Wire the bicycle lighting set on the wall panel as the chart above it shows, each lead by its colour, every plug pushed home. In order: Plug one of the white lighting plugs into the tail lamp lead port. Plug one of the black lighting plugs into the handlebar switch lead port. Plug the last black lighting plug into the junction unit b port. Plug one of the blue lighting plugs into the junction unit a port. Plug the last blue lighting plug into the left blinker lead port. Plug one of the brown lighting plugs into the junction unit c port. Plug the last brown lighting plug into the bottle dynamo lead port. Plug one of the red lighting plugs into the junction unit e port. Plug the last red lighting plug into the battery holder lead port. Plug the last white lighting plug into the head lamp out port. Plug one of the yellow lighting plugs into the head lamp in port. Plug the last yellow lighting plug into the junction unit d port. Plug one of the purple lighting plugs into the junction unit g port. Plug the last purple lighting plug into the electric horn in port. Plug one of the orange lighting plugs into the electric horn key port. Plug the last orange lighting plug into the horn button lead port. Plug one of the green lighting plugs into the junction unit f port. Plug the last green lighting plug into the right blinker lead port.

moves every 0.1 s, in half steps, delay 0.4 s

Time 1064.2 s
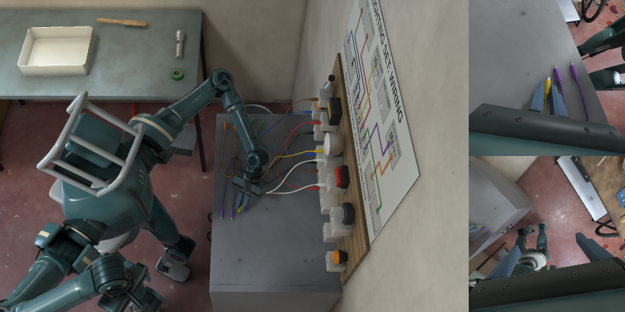C559 R436774319500600500453500412110e371749297 L503880429472582450412499548011e484804515

L506478506499494498500
L509450514500482500500
L507430514500462500500
L500428513500446500500
L499434511500434500500
L503442508499430503500
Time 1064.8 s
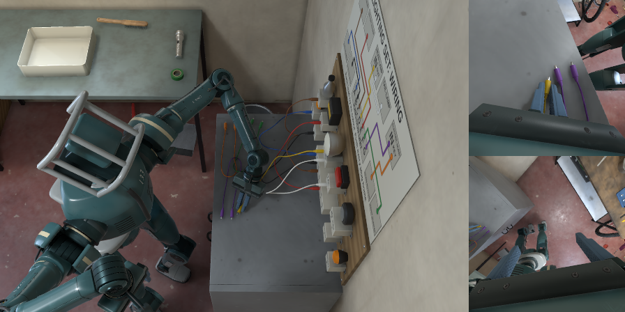C559 R436774319499600500453500412110e371749297 L503879429473582449411500546011e483804516

L515448512499430503500
L527454518499430503500e456498519
L543458526499430503500e468502513
L553462531499430503500e482504508
